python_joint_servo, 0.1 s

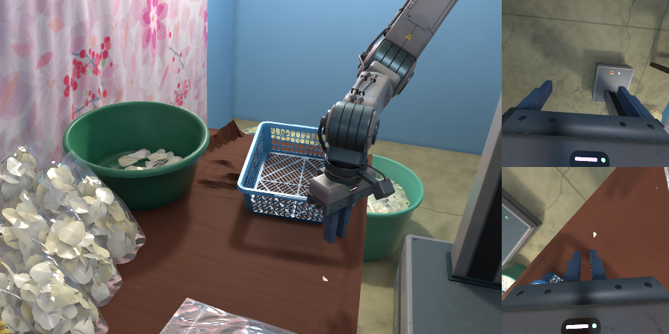R joints 25 25 74 24 -100 -57, 604 -465 88, 1 1 -100, 77 -64 0, 15. L joints -23 143 123 125 -43 29, 451 379 406, 0 0 -100, 0 -100 0, 110. Torso joints 879. Camera 1411 -469 728, -82 -15 -55, -22 98 5
right.servo_j([0.437, 0.443, 1.289, 0.415, -1.738, -0.995])
right.gripper.move(0.015)
left.servo_j([-0.406, 2.493, 2.152, 2.188, -0.748, 0.509])
left.gripper.move(0.110)
torso.move(0.879)

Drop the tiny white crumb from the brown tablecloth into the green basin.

right.servo_j([0.507, 0.400, 1.092, 0.353, -1.631, -1.117])
left.servo_j([-0.402, 2.490, 2.156, 2.184, -0.750, 0.513])
